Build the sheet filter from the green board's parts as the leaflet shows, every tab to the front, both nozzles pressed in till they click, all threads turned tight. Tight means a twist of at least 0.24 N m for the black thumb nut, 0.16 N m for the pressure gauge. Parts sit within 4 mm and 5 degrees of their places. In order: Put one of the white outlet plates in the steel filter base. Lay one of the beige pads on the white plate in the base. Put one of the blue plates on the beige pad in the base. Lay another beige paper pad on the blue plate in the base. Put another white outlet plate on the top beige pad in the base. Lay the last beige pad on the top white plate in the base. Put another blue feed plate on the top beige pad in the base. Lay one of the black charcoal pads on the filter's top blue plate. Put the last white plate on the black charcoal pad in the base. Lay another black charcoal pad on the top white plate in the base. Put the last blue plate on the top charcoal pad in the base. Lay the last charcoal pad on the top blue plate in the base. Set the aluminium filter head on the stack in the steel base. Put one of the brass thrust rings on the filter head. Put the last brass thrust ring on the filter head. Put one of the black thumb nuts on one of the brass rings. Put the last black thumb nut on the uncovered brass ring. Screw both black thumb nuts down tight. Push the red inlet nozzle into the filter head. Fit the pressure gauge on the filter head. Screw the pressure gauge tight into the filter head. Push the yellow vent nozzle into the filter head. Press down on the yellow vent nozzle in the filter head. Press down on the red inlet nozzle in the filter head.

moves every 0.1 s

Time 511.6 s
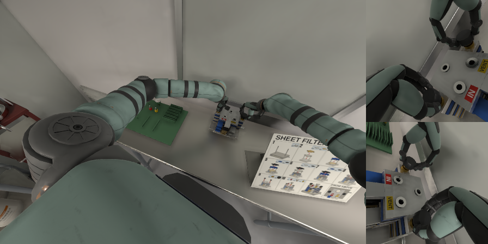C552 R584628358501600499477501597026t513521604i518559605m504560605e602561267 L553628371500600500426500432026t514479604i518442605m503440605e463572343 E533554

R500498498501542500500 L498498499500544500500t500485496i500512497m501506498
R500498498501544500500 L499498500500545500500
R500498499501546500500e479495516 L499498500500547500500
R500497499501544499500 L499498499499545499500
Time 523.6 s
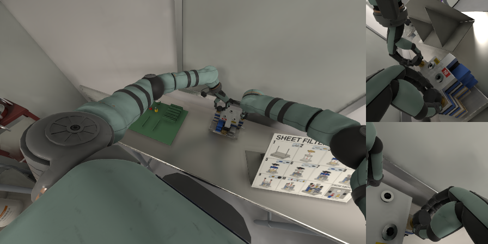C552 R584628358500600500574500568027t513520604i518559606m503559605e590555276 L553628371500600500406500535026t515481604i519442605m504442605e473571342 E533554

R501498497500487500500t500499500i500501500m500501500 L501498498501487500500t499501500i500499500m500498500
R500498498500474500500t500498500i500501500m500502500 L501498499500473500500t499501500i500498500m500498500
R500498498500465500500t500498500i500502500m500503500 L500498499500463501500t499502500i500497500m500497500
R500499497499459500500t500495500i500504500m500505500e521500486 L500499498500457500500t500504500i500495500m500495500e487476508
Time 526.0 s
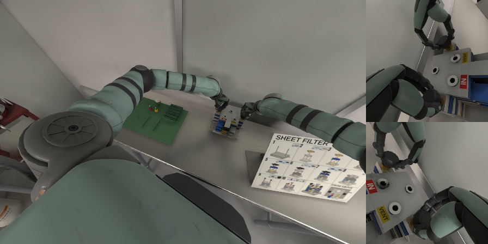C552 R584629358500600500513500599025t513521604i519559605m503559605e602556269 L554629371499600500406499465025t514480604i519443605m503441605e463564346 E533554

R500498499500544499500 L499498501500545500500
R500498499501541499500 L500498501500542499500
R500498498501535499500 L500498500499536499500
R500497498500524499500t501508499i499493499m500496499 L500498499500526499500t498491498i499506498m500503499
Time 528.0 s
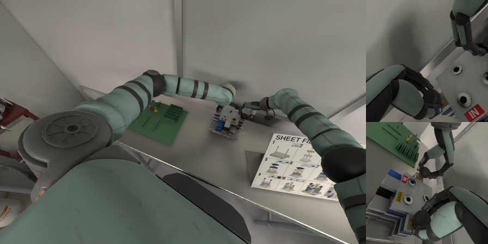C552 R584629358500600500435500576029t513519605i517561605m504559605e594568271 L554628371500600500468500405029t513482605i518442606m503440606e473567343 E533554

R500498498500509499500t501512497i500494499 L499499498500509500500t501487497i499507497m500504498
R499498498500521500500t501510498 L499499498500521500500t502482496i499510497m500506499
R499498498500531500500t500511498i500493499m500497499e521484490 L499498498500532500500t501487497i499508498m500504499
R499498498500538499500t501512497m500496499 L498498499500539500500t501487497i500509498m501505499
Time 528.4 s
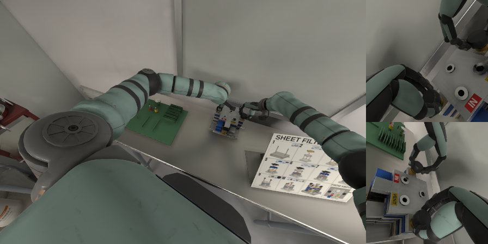C552 R584628358501600500459501591027t513520604i518560605m504560605e601565268 L554628371500600500442500419026t513480604i518443606m503441605e467567345 E533554

R499499499500541500500t502514496i499491498m500495499 L498499499499542500500t500485496i500510497m501506498
R499499499501541500500t502515495i499490497m500494498 L498499499499543500500t500483495i499512496
R500498499501541500500t502515496 L498498500500543500500
R500498499501543500500 L499498501500544500500i499511497
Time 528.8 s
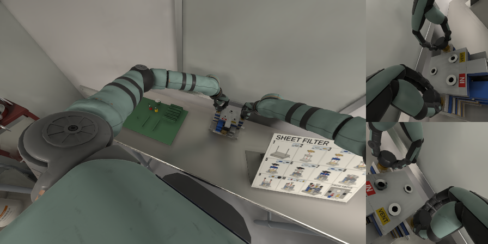C552 R584629358500600500519500598026t513521604i518560605m503560605e600553271 L554629371499600500405499470025t514480604i518443605m503441605e464564346 E533554

R501498499500544500500 L499498501500545500500
R501498499500540500500t501512497i499491498m500495499 L500498500500541499500
R500498499500532499500t500511497i499492498m500496499 L500498500499533499500t497486497i499509498m500504499
R500498499500519499500t500504499i500497499m500499499 L501498500500520499500t499495499i500504499m500502500
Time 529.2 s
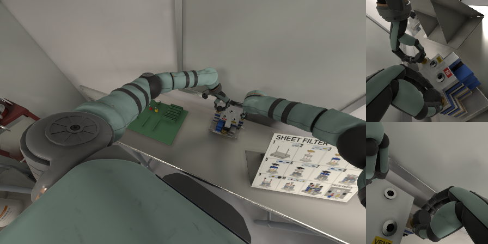C552 R585629358500600500570500572026t513521604i518560605m503560605e591554277 L553628371500600500404500529026t515480604i518442606m503441605e472570343 E533554

R501498498t500499500i500501500m500501500 L501498499500507500500t500501500i500500499m500499500
R501498497500491500500i500502500m500501500 L501498498500490500500i500499500
R501498498500476500500t500499500i500502500m500502500 L501498499500475500500t499502500i500499500m500498500
R500498498500465500500t500498500i500502500m500503500e522497487 L500498499500465501500t499501500i500498500m500497500e480485508
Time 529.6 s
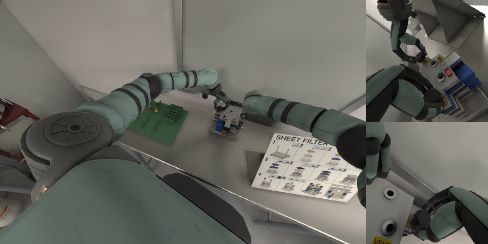C552 R584628358501600500561500579030t514519604i518562605m503561605e593553275 L553628372500600500402500517030t516483604i519441606m503440605e468570344 E533554

R500499497500459501500t500497500i500503500m500503500 L500499498500458501500t499504500i500494500m500495500
R500499497500458501500i500501500 L501499497500457500500t498504500i499494500
R500498497500458501500t500497500i500501500 L501498496500458499500t498503500e498497501
R500498497500459501500t499497500m500501500 L501498498500458499500t498501500e502510497
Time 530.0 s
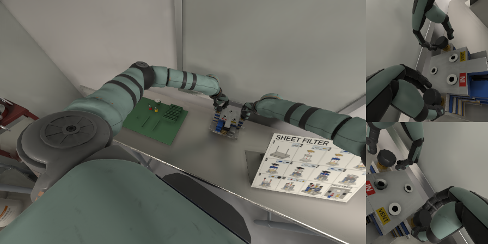C552 R584629358501600499504501600035t513516604i518564605m503564605e601554270 L553629371499600500410499456038t514486605i518435606m503436605e464563346 E533554

R499497499501459501500e502532493 L501498500501457499500
R500497499501459501500t499502500i500499500m500498500 L500498500501458500500t499497500i500503500m500502500
R501499498500464502500t500505500i500496500m500496500 L500498500501462500500t499494500i500506500m500505500
R500499498500470501500m500496500 L500498500501468500500
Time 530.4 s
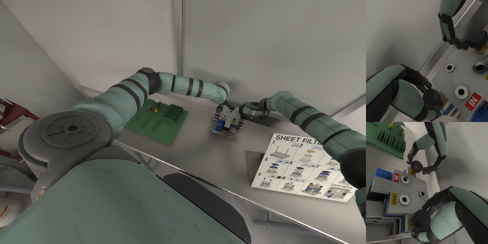C552 R585628358501600499448501586034t513516604i518563605m503563605e598566269 L554629372501600500452500412035t513484605i518437606m503437605e469566345 E533554

R498499498501481501500t500504500i500496500m500496500 L500498499501481501500t500495500i500506500m500505500
Rt500504500i500496500m500496500 L499498499500493501500t500499500i500506500m500505500
Rt500499500m500496500 Lt500501500i500506500m500499500
Rt500501500i500501500m501500500 Lt501497499i500502499m500501499
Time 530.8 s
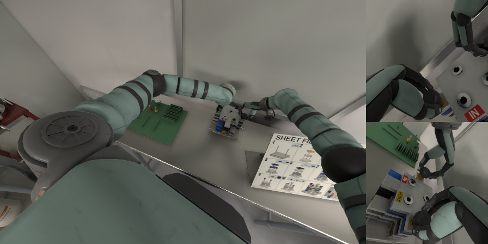C552 R584629358500600500435500576028t513518604i518559605m503559605e594568271 L554629372500600500468500405029t512483605i518443606m503440606e473567343 E533554

R500498497500502499500t500508498i500497499m500498499 L499499498500501500500t501489498i500505498m500503499
R500498498500511499500t501516496i500492498m500497498 L499499498500511500500t502483496i500509497m500506498
R500498498500523499500t501517496i499490498m500495499 L499498498500524500500t501487497i500508498m500505499
R499498498500533499500m500494499 L499498498500534500500t500487497i499509498e482494505
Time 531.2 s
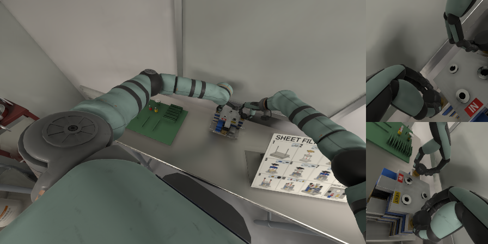C552 R584629358501600500449501586026t513521604i518559605m503560605e599567269 L554629371500600500451500413026t514480604i518443605m503441605e469567344 E533554

R499498499501539500500i499490498m500493498 L499499499500540500500t500486497i499510498m500505499
R500498499501541500500 L498499499500543500500t500484496i499511497m500506498
R500498498500542501500t502515496 L498499499500544500500t500483495
R500499499500543500500 L499499500500544500500i500512496m501506498
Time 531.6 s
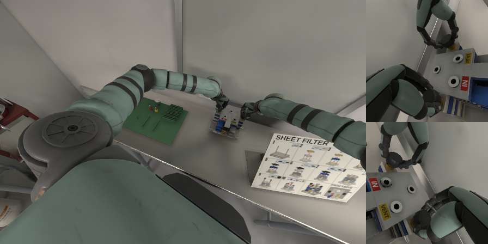C552 R584629358500600499507501600026t513521604i518559605m503560605e602555269 L554629371499600500409499458025t514480604i518443605m503441605e464564346 E533554

R500498499501544499500 L499498501500545500500
R501498498501543499500 L499498500500544500500
R501498499500537500500 L500498500499539499500
R501498498500529500500t500510497i499492498m500495498 L500498500499530499500t498488497i499508498m500503499
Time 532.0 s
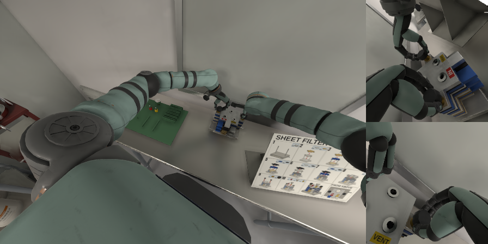C552 R584629358500600500559500581026t514521604i518559605m503560605e593555275 L553629371499600501401499514025t515480604i519443605m504442605e469569344 E533554

R500498498500517499500t500503500i500498500m500499500 L501498499500517499500t499496500i500502500m500501500
R500498498500503499500t499500500i500501500m500501500 L501498499500504500500t500501500i500499500m500499500
R500498497500488500500t500499500i500502500m500502500e508495496 L501498499500487500500t499501500i500499500m500498500
R501499497499474500500t500499500i500502500m500502500 L501498499501473501500t499502500i500498500m500498500
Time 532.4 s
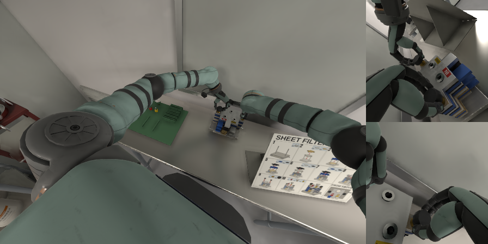C552 R584629358500600500568500573029t514520604i518561605m503561605e591554276 L554629372500600500404500527029t517482605i519441605m504441605e471570343 E533554

R500498498499464500500t500498500i500502500m500503500 L500498498501463501500t499502500i500498500m500497500
R500498498500459501500t499496500i500504500m500503500 L500498498500457500500t499504500i500494500m500496500
R500499497500457501500i500503500 L501499497499457499500t498504500i499495500m500496500
R500499497500458501500t499496500 L501499496500458499500t498502500e501496501
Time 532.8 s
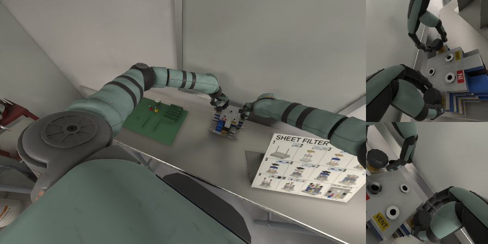C552 R584629358501600499516501599036t514516604i518565605m503564605e601555270 L554629372499600500406499467037t515486605i519436605m504436605e464562346 E533554

R501498498500459501500 L501498498500458499500t498501500e506507498
R500497499500459501500e498532494 L501498500501458499500
R500498499501461501500t500504500i500497500m500497500 L500498500501459500500t499495500i500504500m500503500
R500499498501465502500t500506500i500495500m500495500 L500498500501463500500t499494500i500505500m500504500
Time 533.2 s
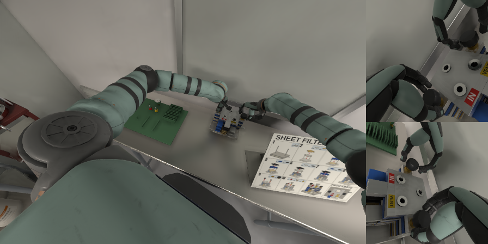C552 R585628358501600499457501590037t513515604i518565605m503564605e600565268 L554629371501600500443500418038t513486605i518436605m504436605e468565345 E533554

R499499497500471501500i500495500 L500499499501470501500i500505500
R498499497500484500500t500505500i500495500m500495500 L499499499500483501500t500495500i500506500m500504501
Rt499504500i500495500m501500500 Lt500498500i500506500m500504501
Rt499500500i500499500m501500500 Lt501500500i500506500m500505500
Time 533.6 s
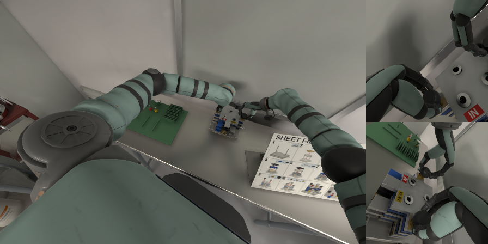C552 R584629358500600500435500576028t513519605i518560606m503560605e594568271 L554629371501600500468500405028t512481605i518442606m504440606e473566344 E533554

R499498498500504500500t500507498i500496499m500498499 L499498499500503501500t500495499i500503499m500501499
R500498498500514500500t501514496i499492497m500495498 L499499498500514500500t501488497i499507498m500503498
R500498498500525499500t501513497i499493498 L499499498500526500500t501481495i499510497m500505498
R499498498501534499500i499493498 L499498498500535500500t501481494i499512496
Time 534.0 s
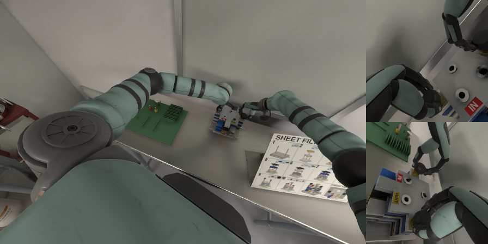C552 R584629358501600499452501588026t513521604i518559605m503560605e599567268 L554629371500600500449500414026t513480604i517443606m504441605e469566345 E533554

R500498499501539500500t501514496i500491498m500494499 L498498499500541500500t500482495m500506498
R500498499501541500500t502516496i500489498 L498499499500543500500
R500498499501542500500e493477510 L498499500500544500500
R500498499501543500500m500493498 L499498501500544500500
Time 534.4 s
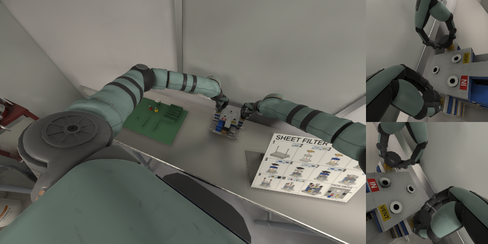C552 R584629358500600500510500599025t513522604i519559605m503560605e602556269 L554629371499600500408499462025t514479604i517443605m503441605e464563346 E533554

R500498499500544500500i499489497 L499498501500545500500
R501498499500542500500 L500498501500543499500
R501498499501536500500 L500498500500538499500t497482495
R500498498501527499500t500509498i499493499m500496499 L500498500500528499500t497489497i500508498m500503499
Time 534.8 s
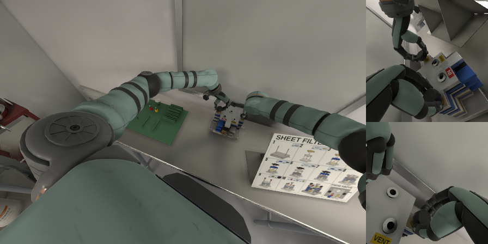C552 R585629359500600500565500576025t514521604i519559605m503560605e593556275 L554629371500600501403500523025t516480604i517443605m503442605e470570343 E533554

R500498498500515500500t500502500i500499500m500499500 L501498500500515500500t499498500i500501500m500501500
R500498498499500500500t500499500i500501500m500501500e497499501 L501498499500500500500t499501500i500499500m500499500
R501498497499484500500i500502500m500502500e510496496 L501498499500484500500t498501500i500499500m500498500
R501499497500472500500t500499500i500502500m500502500 L501498499500471500500t498501500i500498500m500497500
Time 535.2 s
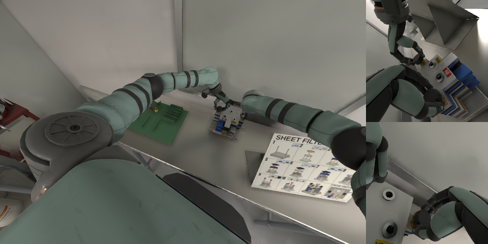C552 R584629358501600500566500575029t514519605i519561606m503561606e592555275 L554629371500600500403500525028t517482605i518441605m503441605e470570343 E533554

R500499497500463501500t500498500i500503500m500503500 L501498499500461500500t499502500i500497500m500496500
R500499497500458501500t499494500i500504500m500504500 L500498498500457500500t499504500i500494500m500495500
R501498497500457501500i499503500m500502500 L501499496500457500500t498505500
R500498497500457501500 L501498497500457500500t498503500e502498500
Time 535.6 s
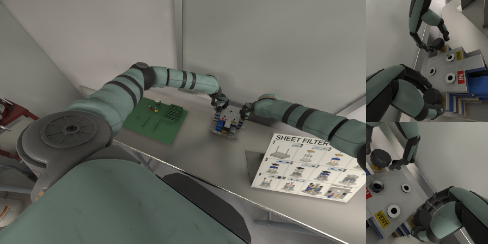C552 R584629358501600499513501599037t513515605i519565606m503565606e601556269 L554629371499600500407499464037t515486605i518436605m503436605e464561346 E533554

R500498499500458501500 L501497499501456499500t498501500i500499500
R500498499500458501500e494534496 L501498500501455499500
R500498498501460502500t500506500i500494500m500494500 L500498500501459500500t499494500i500505500m500504501
R500499498501466502500 L500498500501465500500
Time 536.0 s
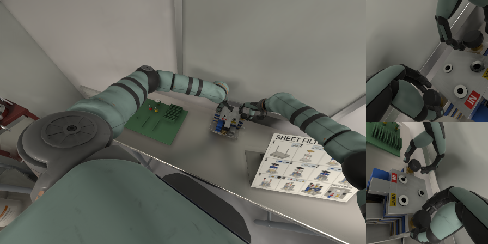C552 R585629358501600499453501588037t513514605i518564606m503564606e600567268 L554629371500600500447500415038t513486605i518436605m503436605e469565345 E533554

R499499498501476501500t500506500i500494500m500494500 L500499499501475500500t500494500i500505500m500505500
R498499498500489500500t500505500i500493500m500494500 L499499499500488501500t500495500i500505500m500506500
Rt500505500i500498500m501499500 Lt500500499i500505500m500506500
R499498497t500506499i500495499m501497499 Li500505500m500500499
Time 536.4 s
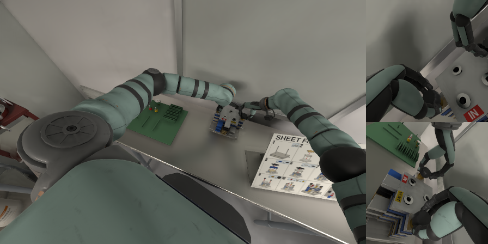C552 R584629358500600500435500576027t513519605i518559606m503559606e593569271 L554629371500600500468500405028t513482605i518442606m503441606e473566343 E533554

Rt500513497i499492498m501496498 Lt500495499i500502499m500502499
Rm500495498 Lt501487498i500505498m500504498
R499498498500507500500i499492498 L499498498500507500500t501481496i500509497m500506498
R499498498500519499500 L499498498500519500500t501486497i500507498
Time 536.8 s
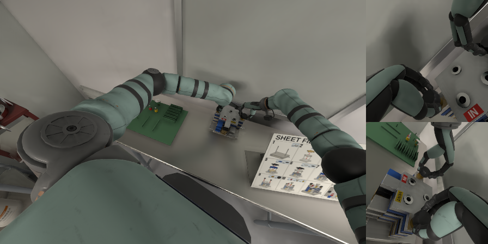C552 R584629358500600500438500578026t513520605i518558606m503559605e595569270 L554629371500600500464500407025t514480604i518443605m503441605e472566344 E533554

R500498498500530499500t501512497 L499498498500530500500i499508498e484494505
R500498498501537500500i500491497m501495498 L499498499500538500500t499486496i499509498m501507498
R500498498501540500500t503515496i500490497m501493498 L499499499500543500500t499483495i499510497m501508498
R500498498500542500500t504516495i499489497e498473508 L498499499500544500500t498483495
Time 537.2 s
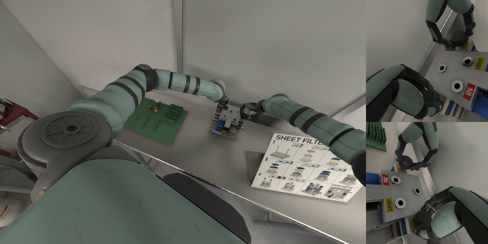C552 R584629358501600500485500599026t511521604i519558605m503560605e603561267 L554629371499600500421499439024t515479604i518444605m503442605e465563346 E533554

R500498499501543500500i499488497m500492498 L498498500500544500500
R501498499501543499500 L499498501500544500500t497483495
R501498499500543499500t505515496 L499498501500545499500
R501498499500540499500 L500498500500542499500
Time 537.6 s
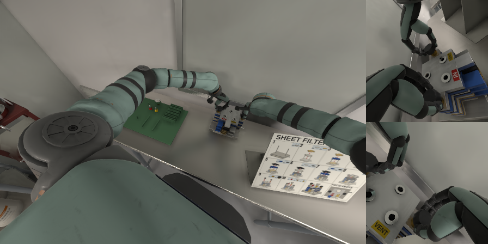C552 R584629358500600500547500588025t512522604i519559606m503560606e597556273 L554629371499600500400499501024t517480604i518444605m503442605e466566345 E533554

R501497499500534499500t504513497i498488497 L500498500500535499500t496484496i500509498m501505498
R501497498500522499500t501506499i499495499m500497499 L501498500500523499500t497493498i500504499m500502499
R501498498500509499500t499500500i500501500m500501500 Lt499500500i499500500m500499500
R500498497500494500500t500499500m500502500e502497500 L501498499500494500500t498501500i499499500
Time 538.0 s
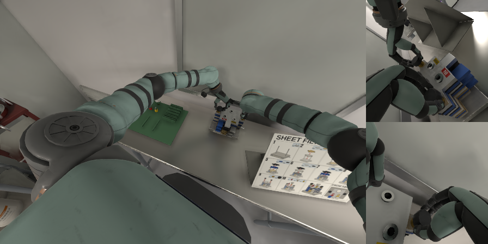C552 R584629358500600500574500568027t511520604i519559606m503560606e590557276 L554629371500600500406500535025t520480604i518443605m503442605e473570342 E533554

R501497497500480500500t501499500i500502500m500502500 L501498499500479500500t497502500i500499500m500498500
R501498498500468500500t501498500i500502500m500502500 L501498499501466501500t497502500i500498500m500497500
R500499498500460500500t500496500i500504500m500504500 L501499498500458500500t498503500i500497500m500495500
R500498497500457500500t500494500i499505500 L500499497500456499500t497505500i500494500m500494500
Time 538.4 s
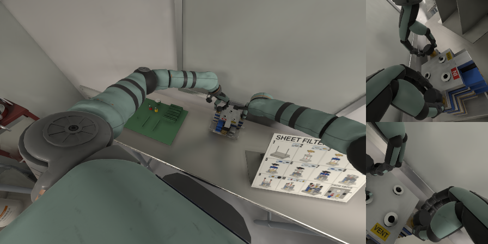C552 R584629358500600500538500593032t512518604i519563606m503564606e599556271 L554629372499600501401499489031t517484605i518440605m503439605e465565345 E533554

R501498497500457501500i499503500 L500498496500457499500t496504500e499489503
R501498498500457501500m500500499 L501498498500457499500t496502500e505503499
R500498499500458501500 L502498499500456499500
R500497499500459501500t500503500i499497500m500497500 L501497500501456500500t498496500i500502500m500502500
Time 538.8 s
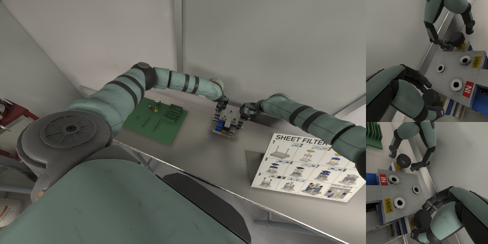C552 R584629358501600499475501597039t512514604i518566606m503565605e602561268 L554629371500600499428500430039t513487605i518435605m503435605e466563346 E533554

R500498498501463501500t500506500i499494499m500495500 L500498500501461500500t499494500i500505500m500505500
R500499498501469501500 L500498500501468500500
R499499498500481501500t500505500i500494500m500495500 L499498500501481501500t500495500i500505500m500505500
R498499497500493500500t500504500i500501500m500495500 L499498499500493501500t500495500i500504500m500505500
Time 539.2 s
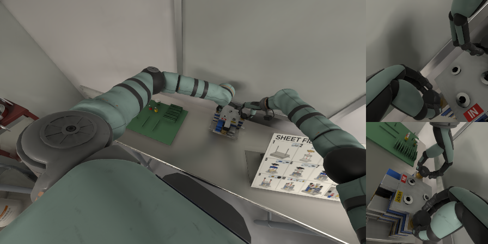C552 R584629358499600500436500577029t512519604i517561605m503560605e593568271 L554629372501600500467501406030t512482605i518440605m503440605e473565344 E533554

Rt500499500i500501500m500498500 Lt501500500i500504500m500505500
R499498498500502499500t501506499i500496499 L499498499500502500500t500501500i500505500m501500500
R500498498500512499500t502512497i500492498m501497498 L499499499500512500500t500496499i500501500m501502499
R500498498500523499500i500493499 L499499498500523501500t501487498i499504499m500503499
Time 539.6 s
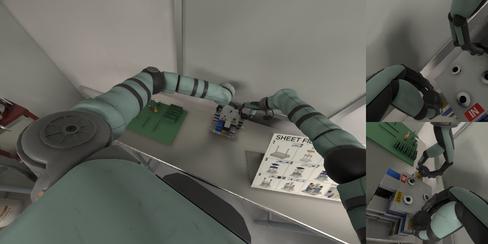C552 R584629358501600500441501581028t512519604i518559605m503559605e596568270 L554629372500600500460500408028t513483605i518443606m504441605e472565344 E533554

R499498498500532500500i500493499m500496499e520482491 L499498497500533500500t501481495i499507497m500505498e483494504
R499498498501539500500 L499499498500540500500t500481495i499511497m500506498
R500498499501541500500t503512497i499493498m500494498 L498499499500543500500i500511497m501507498
R501498499501541500500t504513497i499492498m500492498 L498498500500543500500t497484495
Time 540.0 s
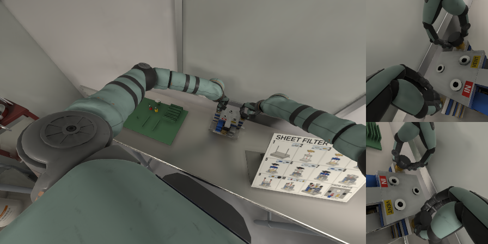C552 R584629358500600500484500599026t511521604i519558605m503561606e602557269 L554629371499600500422499437023t516478604i517443605m503441605e465562346 E533554

R502498499500541499500t504515496i499491497m500491497 L499498501500542500500t495485496
R502498499500543499500 L500498501500543500500m501507498
R503498499501543499500t505514496 L500498500500544499500t492484495
R503498498501539499500i498491498 L500498500499540499500
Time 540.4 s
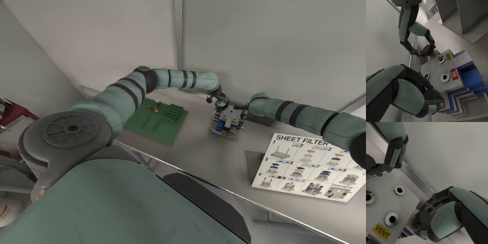C552 R584629359500600500551500586025t511522604i519558605m503561605e595553274 L554629371499600501400499505023t519479605i518444605m503442605e467566345 E533554

R502498498500531499500t504511498i498493499m500493498 L501498500499532499500t493488497i499508498m500504499
R502498498500519500500t501503500i499498500m500498500 L501498500500520499500t497496499i500503499m500501499
R502498497500506500500t500499500i500501500m500501500 L501498499501506500500t499501500i500499500m500499500
R502498496499490499500t501499500m500502500 L502498499500489500500t498502500i500499500m500498500
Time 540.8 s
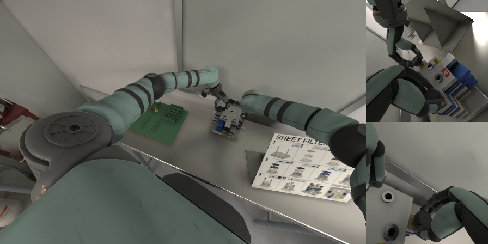C552 R584629359500600501574500568027t510521604i519559605m503561606e590554277 L554629371500600500406500535024t522479604i518443605m503442605e474570343 E533554

R501498497499476500500t501499500i500502500m500503500e515496493 L501498499500474500500t497502500i500498500m500497500
R500499497500465501500t500498500i500502500m500503500 L500498499501463501500t497502500i500497500m500497500
R500499497500459500500t500497500i500503500m500503500 L500498498500458500500t497505500i500494500m500494500
R501499497499458500500t500496500 L501498497500458499500t495506500
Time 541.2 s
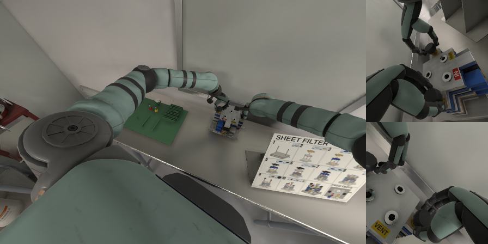C552 R584629358501600500534500594033t511518604i519562605m503565606e598553272 L554629372499600501401499484032t519483605i518439605m503438605e465563346 E533554

R500498497499458501500 L501499497500458499500t494504500e500494501
R500498498500459502500t501497500i499501500 L501498498500458499500
R499497499501459501500i499501500 L501498499500457499500t497500500
R500497499501460501500t502503500i499497500m500496499 L501498500500458500500t499496500i499503500m501503500
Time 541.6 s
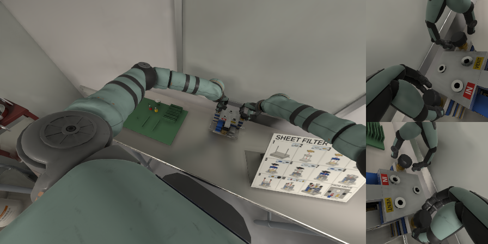C552 R584629358501600499472501596037t511515604i519564605m503566606e602560268 L554629371500600499430500428039t513487605i518436605m503435605e466563346 E533554

R500498498500464501500t501505500i499495500m500494499 L501498500501463500500t499494500i499505500m501505500
R500499498500471501500m500495500 L500498500501470501500
R499499498501483501500t500504500i500495500m500496500 L499498499501482501500t500495500i500505500m500505500
Rt500499500i499500500m500496500 Lt500498500i500505500m500505500
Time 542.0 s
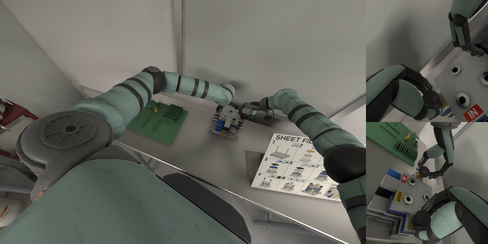C552 R584629358500600500435500576029t513519604i518560605m503560605e594568271 L554629371501600500467500406029t513482605i517441605m504440605e473565344 E533554

R499498498500499500500i500501500m500495500 Lt500501500i500505500
Rt501505499i500496499m500499500 Li500503500m500499500
Rt501513498i500491498m501498499 Lt501492499i500504499m500502499
R499498497500501499500t501511498i500492499 L499499498500501500500t501484496i500508497m500505498
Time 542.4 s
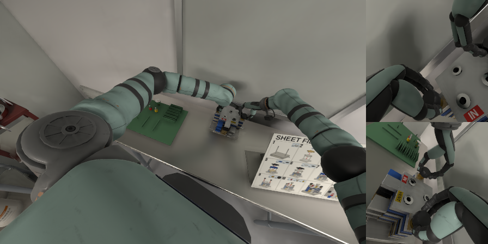C552 R584629358500600500435500576028t513519604i518559605m503559605e593568271 L554629371500600501468501405028t513482605i518443606m504440605e474565344 E533554

R499498497500508499500t501515497i500491498m500496499 L499499498500507500500t502479494i500512496m500507498
R499498498500516500500t501517495i499488497m500495498 L499498499500515500500i499513496m500508498
R499498498500524500500t501520494i499486496m500493498 L499498499500523500500t501479494i499514496m500508498e488495504
R500498498501528500500t503522493i499485495m500492497 L499498499500528500500t500477493i499516495m500509497
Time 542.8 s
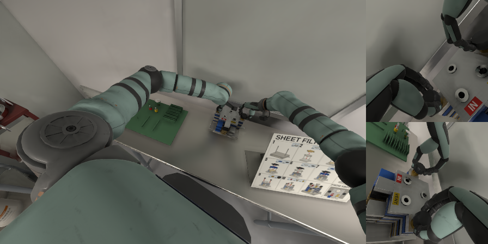C552 R584629358500600499453501588026t510521604i518558605m503560605e600566268 L554629372500600501448501414024t516479604i517443605m503442605e470564345 E533554

R500498498501525500500t506523492m500491497 L499498499500526500500t498475491i500518494
R501498499500520500500t509526491i499484495m500490496 L500498499500520500500t496474490i500519493m501509496
R502498499500512500500m500489496 L500498499500511500500t494475490
Rt511525491i498486495 L500498499500504500500t493475490
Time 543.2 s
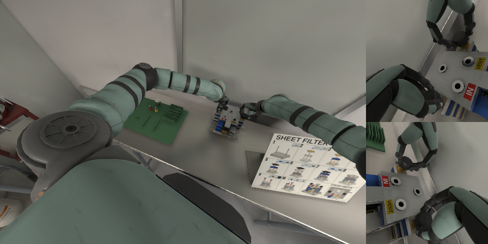C552 R584629358500600500480500598024t507521604i519556605m504560605e603560268 L554629371500600501426501433021t519478604i519445605m502443605e467563346 E533554

hold
Lt492475490m502509497
Rt509519494i499489496m500492497 L500498499500501500500
Rt502507499i500496499m500497499 L500498499500505500500t491475490i498516494
